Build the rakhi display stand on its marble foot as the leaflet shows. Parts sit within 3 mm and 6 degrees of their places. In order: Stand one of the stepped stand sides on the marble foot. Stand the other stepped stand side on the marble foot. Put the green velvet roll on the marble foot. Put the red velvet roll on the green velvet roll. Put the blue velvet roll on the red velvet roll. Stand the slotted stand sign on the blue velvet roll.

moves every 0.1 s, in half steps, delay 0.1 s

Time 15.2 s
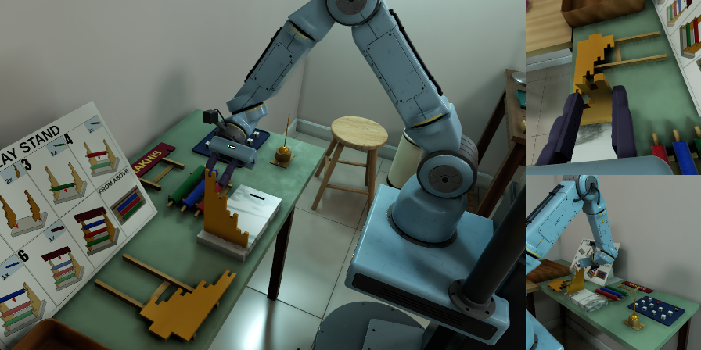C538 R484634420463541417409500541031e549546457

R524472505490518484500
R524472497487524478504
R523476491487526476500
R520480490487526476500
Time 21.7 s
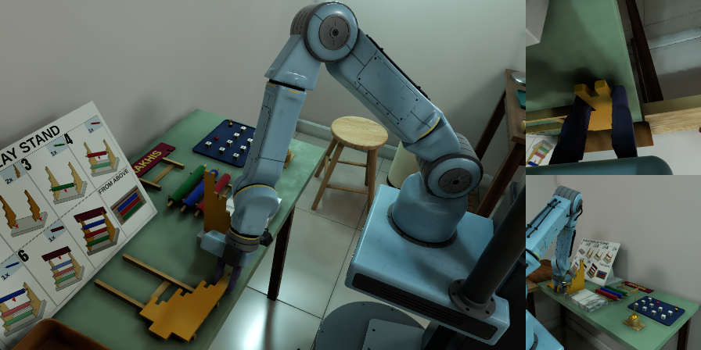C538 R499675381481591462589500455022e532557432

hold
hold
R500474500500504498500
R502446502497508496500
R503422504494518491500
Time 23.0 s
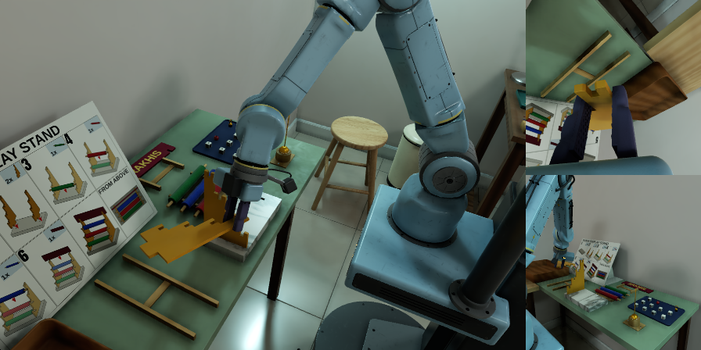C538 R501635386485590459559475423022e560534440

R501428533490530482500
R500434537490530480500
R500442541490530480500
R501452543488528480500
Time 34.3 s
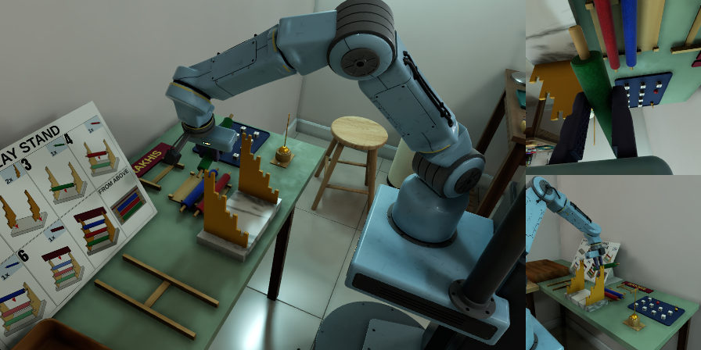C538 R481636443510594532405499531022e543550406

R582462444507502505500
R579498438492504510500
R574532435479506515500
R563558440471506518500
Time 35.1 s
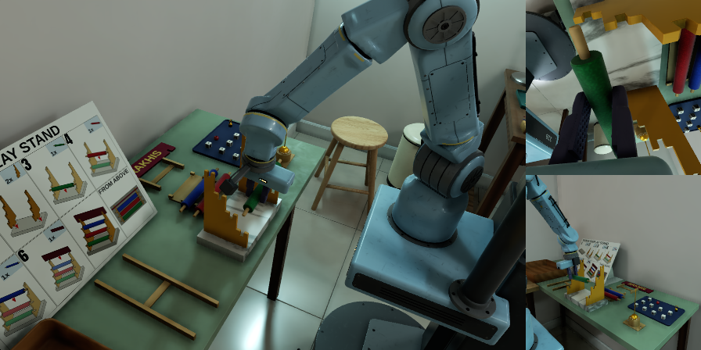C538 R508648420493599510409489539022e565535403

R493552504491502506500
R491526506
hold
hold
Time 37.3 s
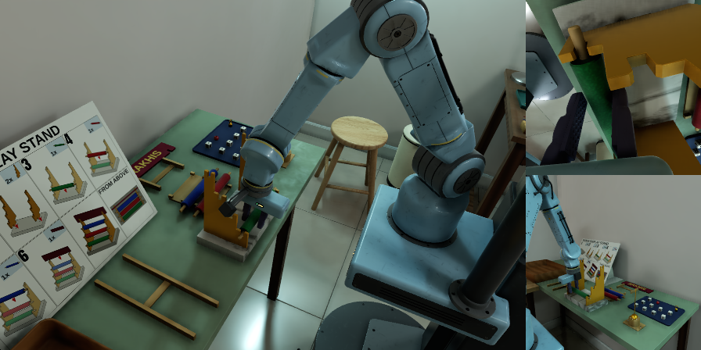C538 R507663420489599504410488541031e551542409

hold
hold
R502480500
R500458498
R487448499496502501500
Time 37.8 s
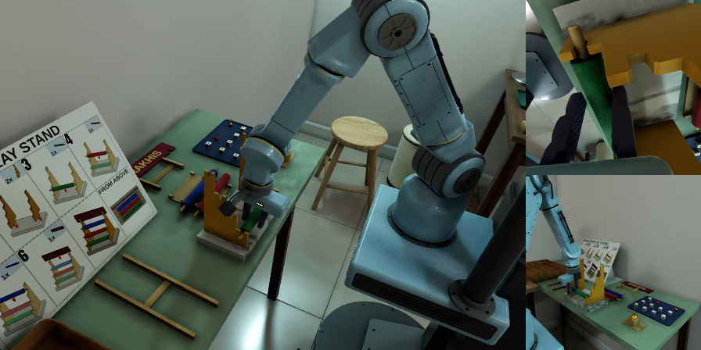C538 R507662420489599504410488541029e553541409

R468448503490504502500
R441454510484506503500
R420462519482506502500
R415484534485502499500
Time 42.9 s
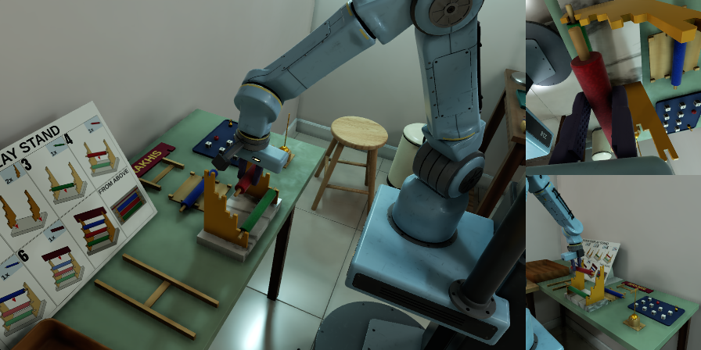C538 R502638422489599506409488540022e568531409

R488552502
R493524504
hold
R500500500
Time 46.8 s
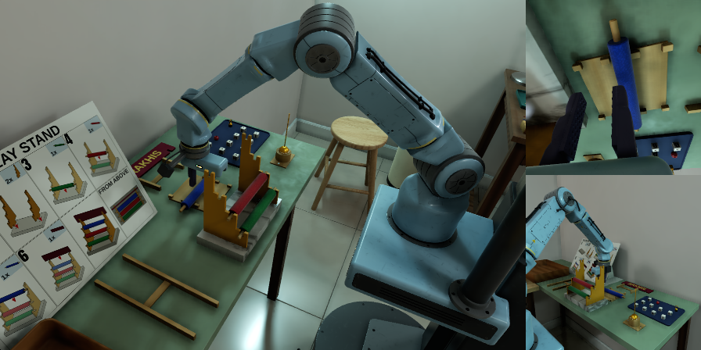C538 R472663446500600499408500538029e531560424

R488516511
hold
hold
hold
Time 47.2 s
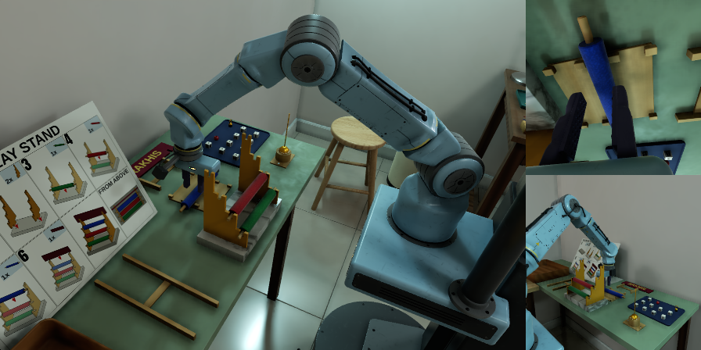C538 R469667449500600499407500538029e527564426

hold
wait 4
R500510500
R500520498
R500526498
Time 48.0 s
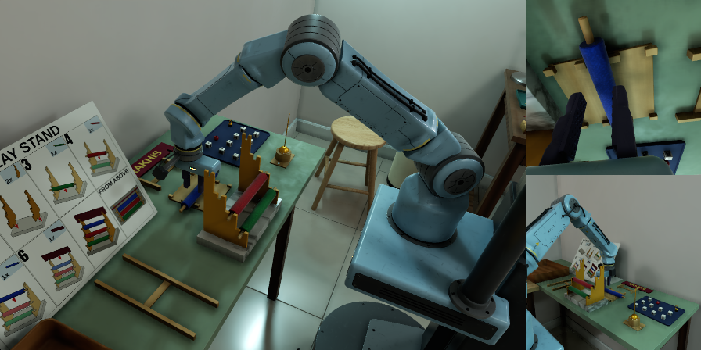C538 R469667449500600499407500538029e527564426

R500524500
R500520502
R500518500
R500514500
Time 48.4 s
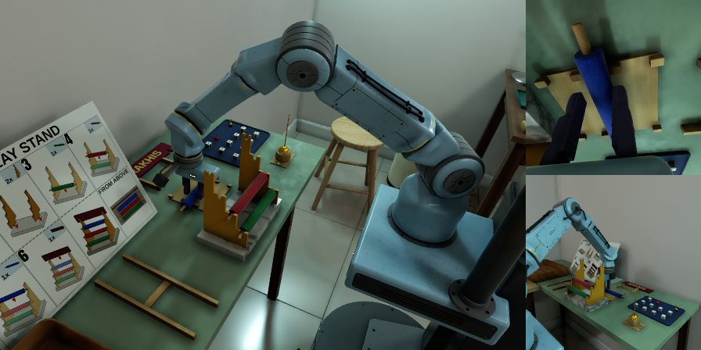C538 R469673449500600499407500538029e525567426

R500508500
hold
R500500500
R500500500500500500471
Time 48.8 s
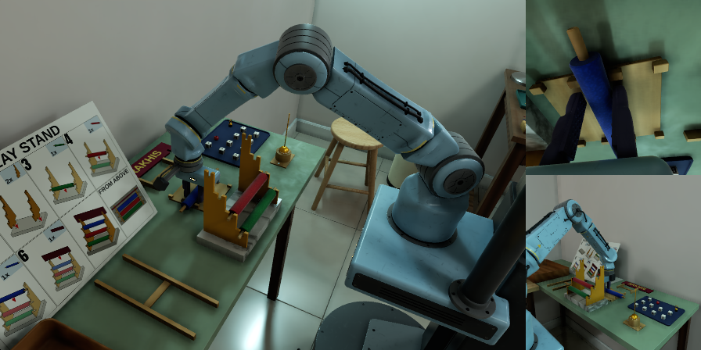C538 R469675449500600499407500538029e525569427

hold
hold
hold
hold
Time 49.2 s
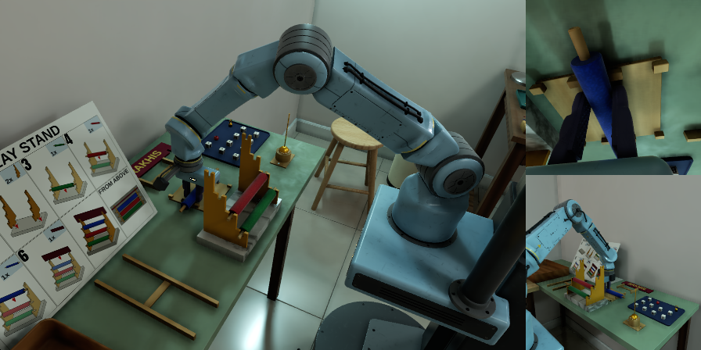C538 R469675449500600499407500538023e525569427

hold
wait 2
R500478500
R500452500
R507428496504500499500
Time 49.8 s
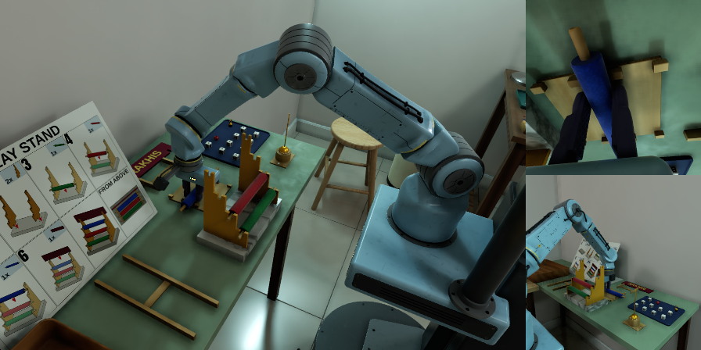C538 R469673449500600499407500538022e525568426

R515416493509500496500
R522404487513500493500
R528402486514498491500
R536404484516498490500
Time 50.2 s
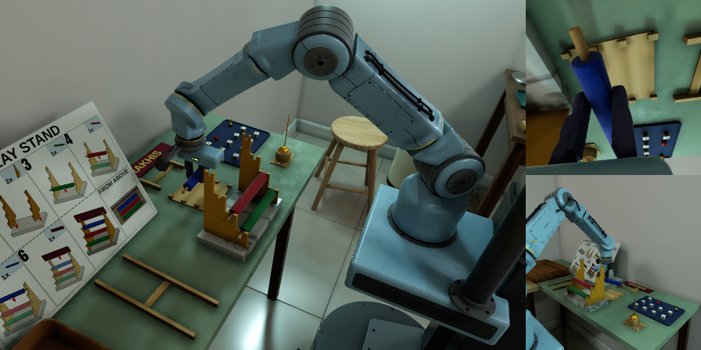C538 R472655448502600505407500537022e533557421

R541406481517500492500
R546410478515500493500
R554420474513500493500
R566438466507502496500
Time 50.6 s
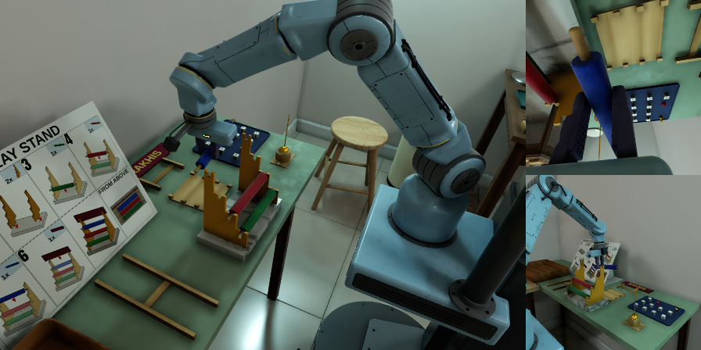C538 R481635443508598516407501537022e545546413

R575456456498504500500
R571486446485504507500
R555516439476506511500
R522542448476506511500
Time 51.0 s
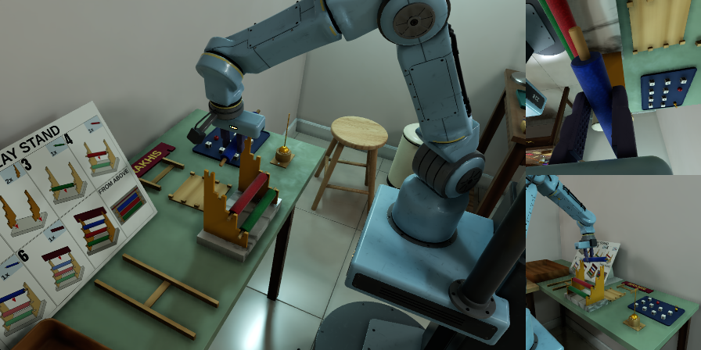C538 R495625434507599514408501539022e561535410

R492554463479504508500
R477552480487502505500
R478538492
R485522497
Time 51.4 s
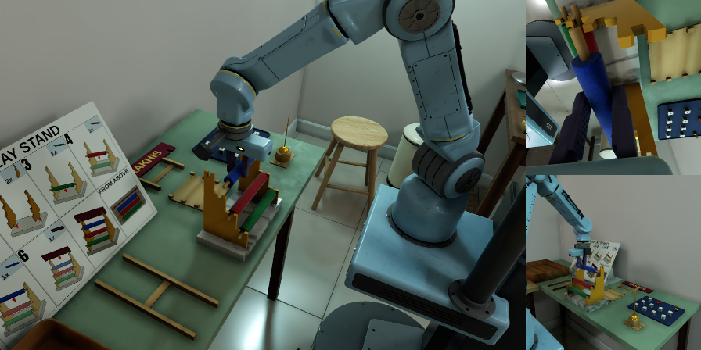C538 R496635426501600500409501542022e559536411

hold
hold
hold
R498504500500502500500
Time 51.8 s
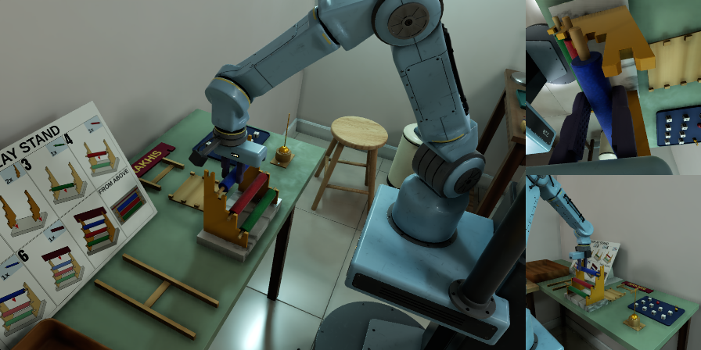C538 R494638425500600499409500542022e557537411

R496510501
R496512501
R498512500
R500514500
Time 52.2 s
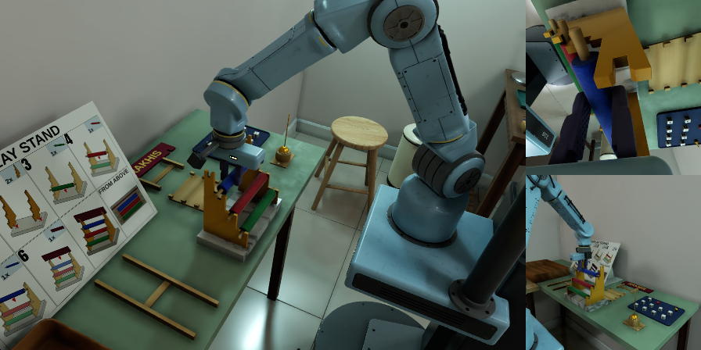C538 R493640426500600499409500542022e556538411

R500514500
R500512500
R502510500
R500508500
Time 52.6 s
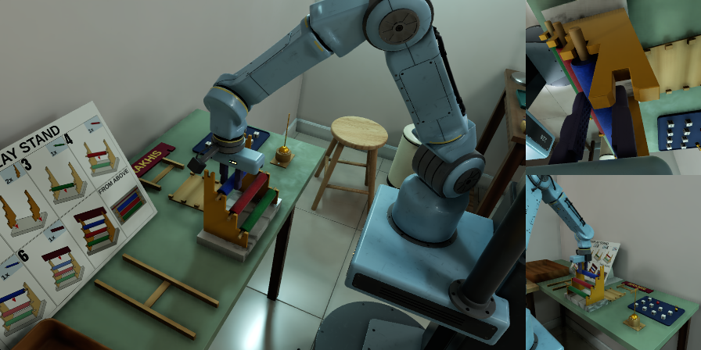C538 R494643426500600499409500542022e554539411

R500504500
R500502500
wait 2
R500502500500500500510
R500502500500500500506
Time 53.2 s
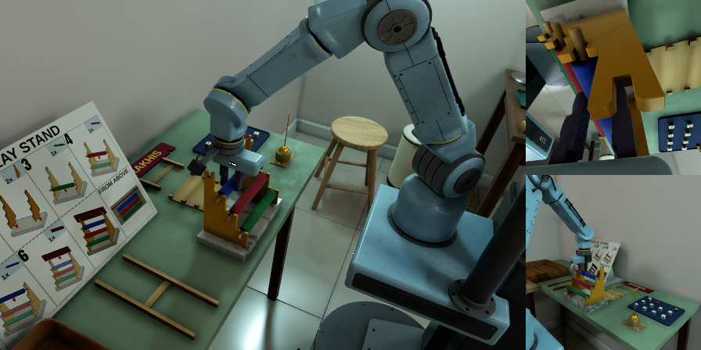C538 R494644426500600499409500542022e553540411

hold
hold
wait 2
R500478500
R498458500
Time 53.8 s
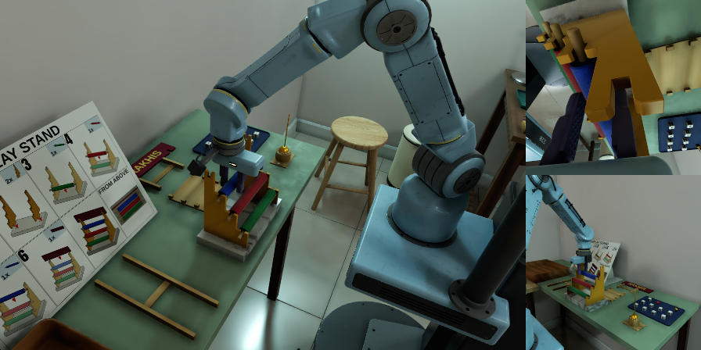C538 R494644426500600499409500542029e553540411

R495460505500494500500
R491474508500486500500
R486484513498474500500
R483488518498466498500
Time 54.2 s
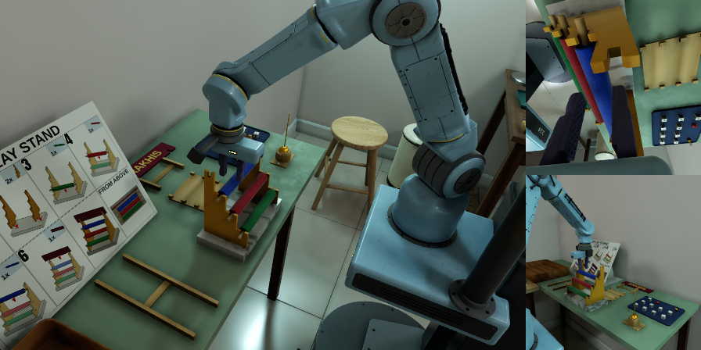C538 R492637427500600499407500538029e556537412

R480492523500464498500
R480494521500462500500
R482496522500462500500
R482498522500464498535
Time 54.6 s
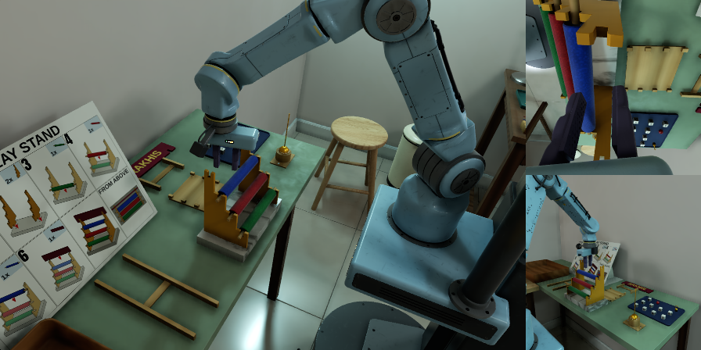C538 R488634431501600498401501511029e554538417

R480500523500462498500
R480502523498462500500
R482504522498462500500
R483504524500462500500
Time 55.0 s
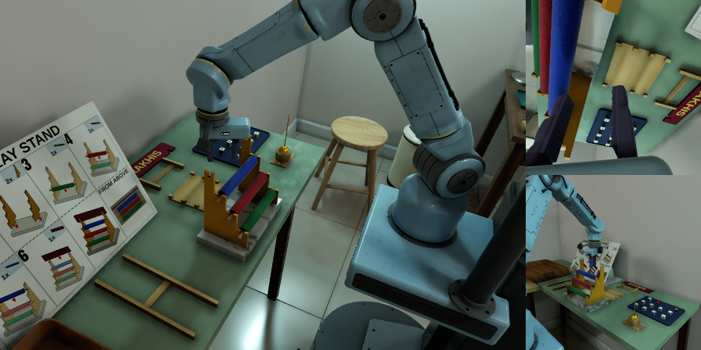C538 R484634436502600498402502483049e551540422

R483504524500462500500
R483506524500462500500
R483508524500464498500
R481508526500464500500
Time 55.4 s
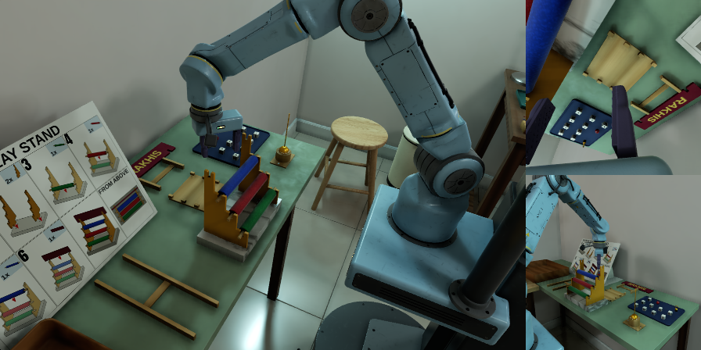C538 R481635441503600498411502455064e547542427

R481510526498462500500
R481512526500462500500
R481512526500462500500
R483514526500462500500
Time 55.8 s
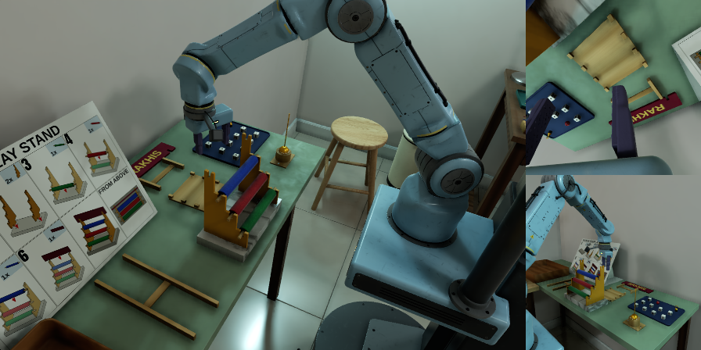C538 R477638447503600499427502432064e544545433

R481514528500464500500
R481516528500464500500
R481518528498462500500
R482518530498462500500
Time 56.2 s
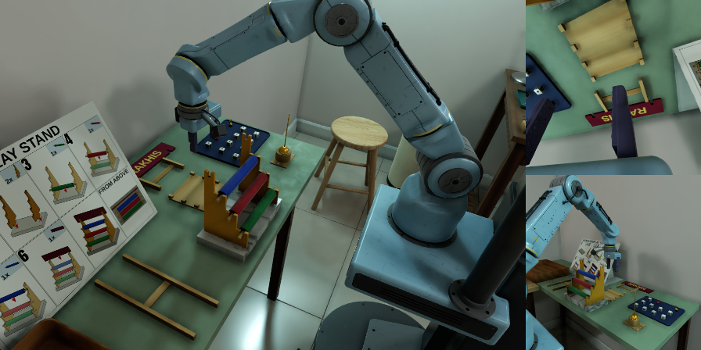C538 R472641453504600500449502414064e540549438

R482520530500464500500
R482520530500464502500
R482522530500462502500
R480522533500462502500
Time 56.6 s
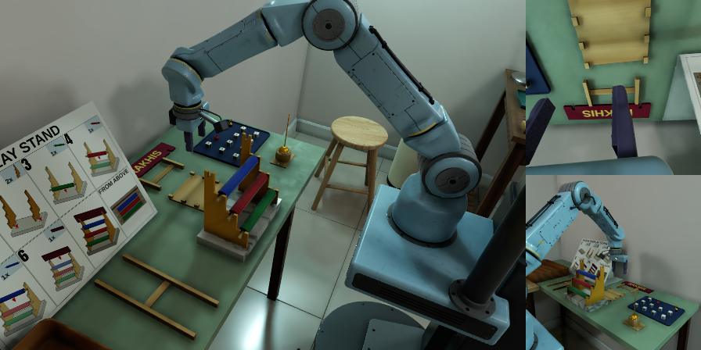C538 R469645459503600500476501403064e536554444

R480524531498464500500
R480522533498464500500
R481522535500462502500
R480524533500462502500
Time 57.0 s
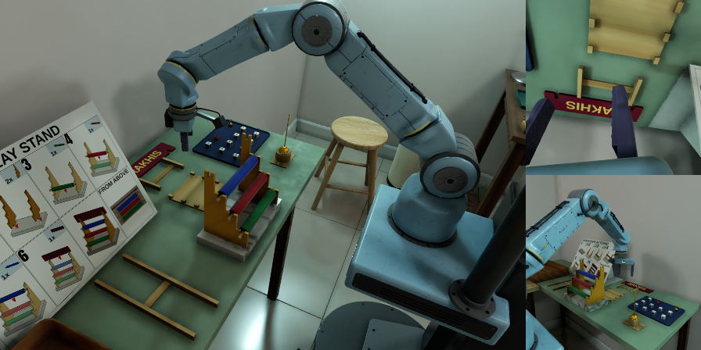C538 R464650467503600500505500400064e533560451

R480524533500464500500
R480524533498462500500
R481524537498462502500
R481524535498464502500
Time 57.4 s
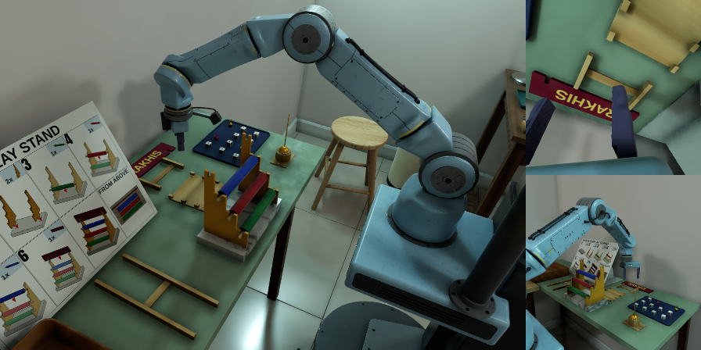C538 R460655474502600500533500406064e530567458

R478524533500464502500
R478522533500462502500
R481520535500462500500
R481520535500464500500
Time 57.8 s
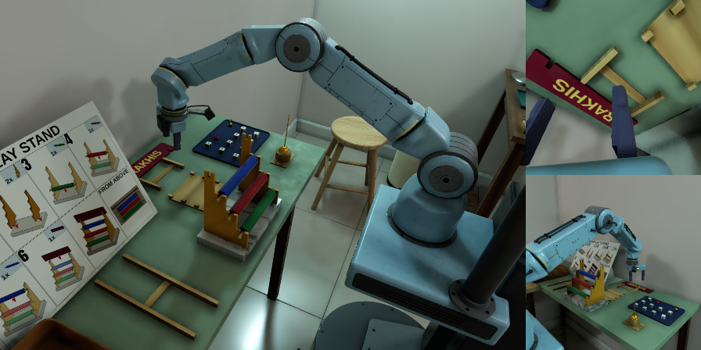C538 R455660481500600500559500419064e527576464

R480520533500464502500
R482520530498462502500
R482520530498462500500
R484518532500466500500
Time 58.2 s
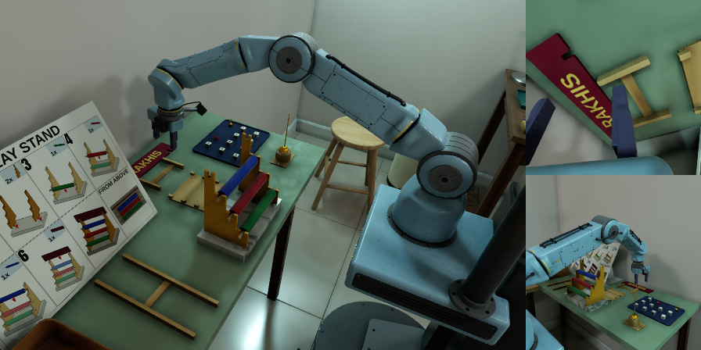C538 R451664489500600500579500439064e525585469

R486514523500472500500
R491508516500480500500
hold
hold
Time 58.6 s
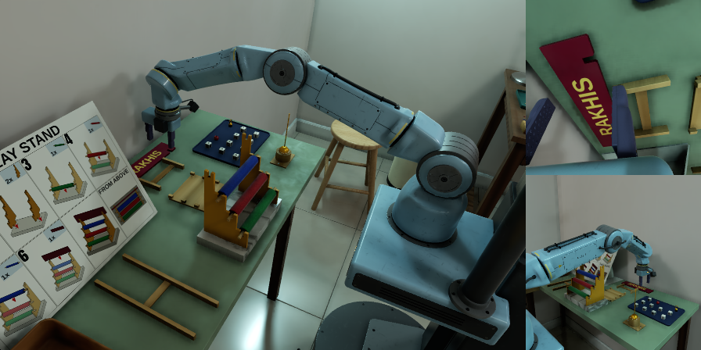C538 R448668494500600500590500457064e523593471

R500500500500500500500
hold
hold
R496514499
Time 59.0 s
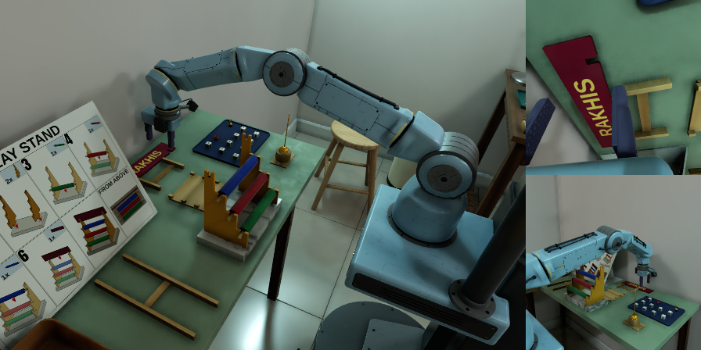C538 R448668494500600500591500458064e523594471

R492526500
R492532502500498500500
R496528501
R498524500
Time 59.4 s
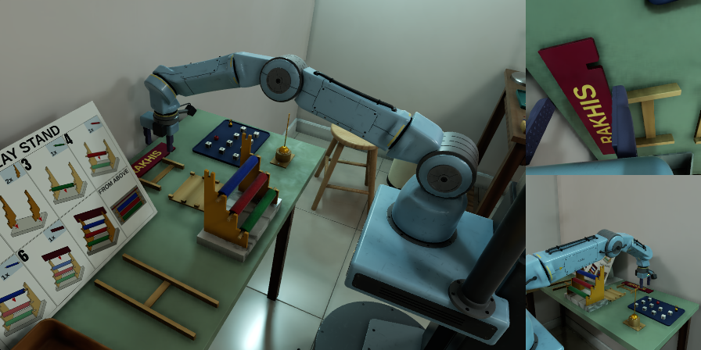C538 R447672494500600500591500459064e522598471

R498520500
R498514500
R498508500
hold
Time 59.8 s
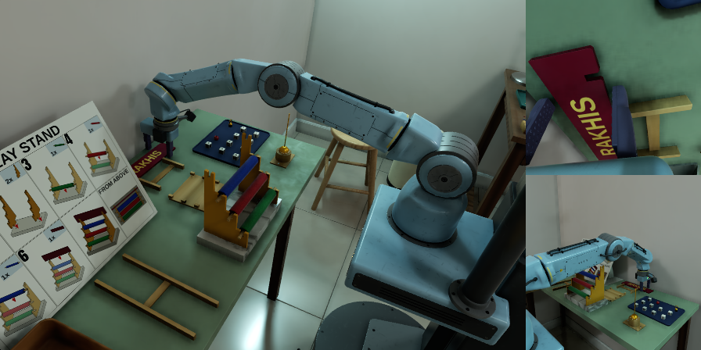C538 R447677495500600500591500459064e521602471

hold
R500500500500500500460
R500500500500500500460
R500500500500500500460
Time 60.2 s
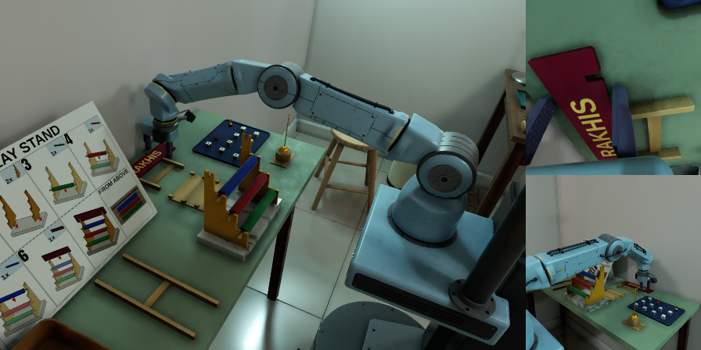C538 R447677495500600500591500459060e521602471

R500500500500500500460
R500500500500500500490
R500500500500500500490
R500500500500500500490
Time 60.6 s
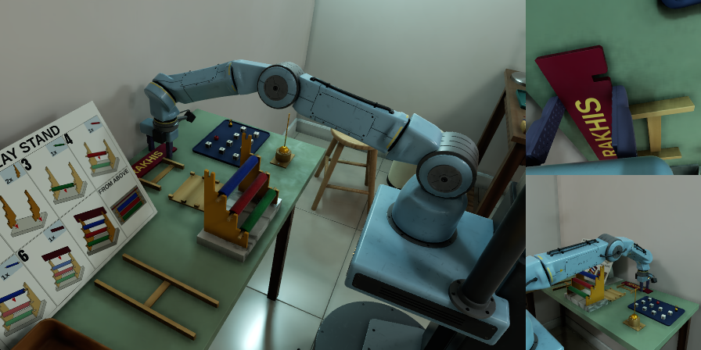C538 R447677495500600500591500459051e521602471

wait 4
R500488500
R500476500
R500462500
R500458500
R500466500
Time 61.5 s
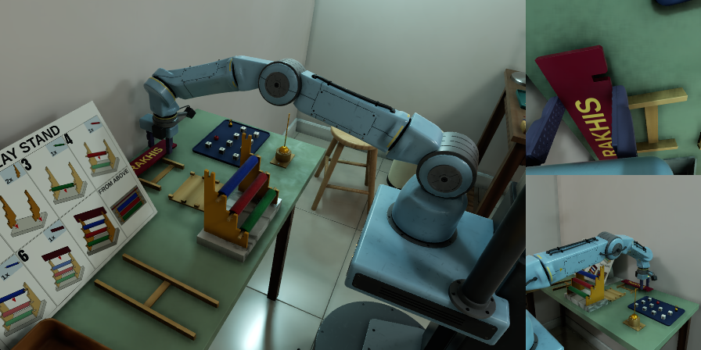C538 R447672495500600500591500459051e522599471

R500478500
R500490500
hold
hold
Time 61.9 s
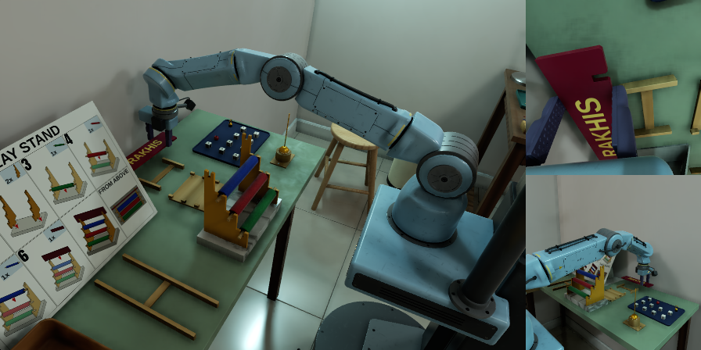C538 R447667495500600500591500459051e522596471

B498500500
B490500500
B476500500
B463500500
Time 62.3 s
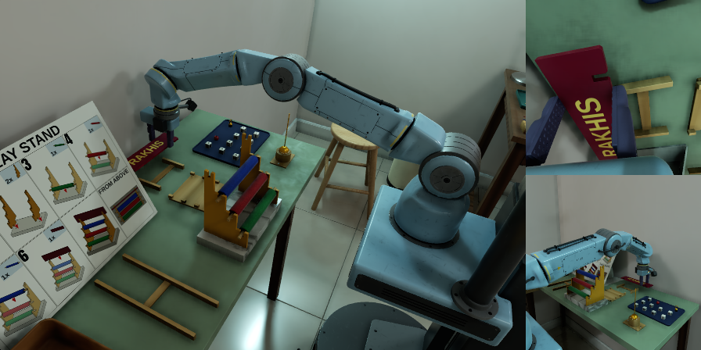C538 R449667494500600500591500459051e523596470

B458500500
B462500500
B476500500
hold
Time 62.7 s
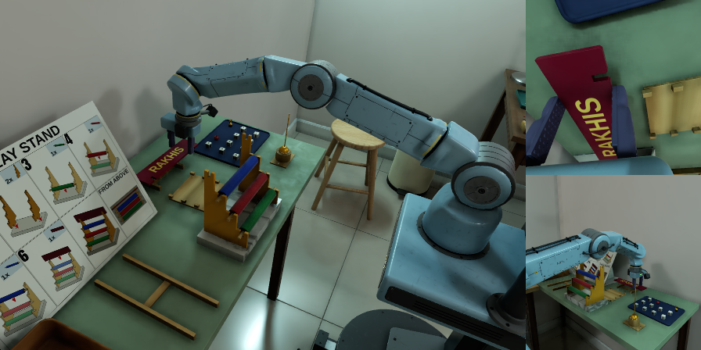C538 R465667487500600500591500459051e539596463

R498502500
hold
hold
hold
